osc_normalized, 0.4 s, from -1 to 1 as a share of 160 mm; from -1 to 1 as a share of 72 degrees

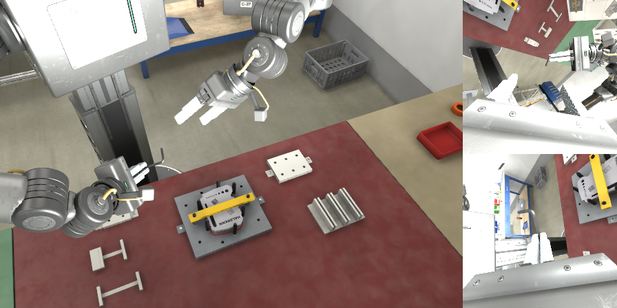R 430 -105 254, -47 72 -51, 67 -9 -74, 4. L 451 37 351, -33 -66 -68, 15 -74 65, 87. Camera 914 -244 911, -47 40 -79, 63 78 2

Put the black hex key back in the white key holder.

[0.033, -0.102, -0.185, -0.251, 0.112, -0.246, 1.00, 0.015, 0.338, 0.086, -0.002, -0.001, 0.001, -0.61]
